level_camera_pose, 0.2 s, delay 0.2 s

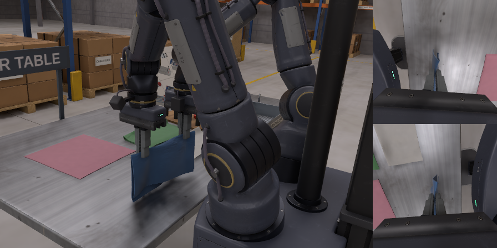R 12 354 931, 2 100 -1, 80 -2 -60, 5. L -90 355 795, 2 100 -1, -80 2 59, 5. Base. Camera 491, 2 33 94, 100 -5 0
R503589483502600499580498440005 L478589449502600499420502559005 B500500500

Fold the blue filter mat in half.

R499593486506600496579493440000 L474593452506600495420508559000
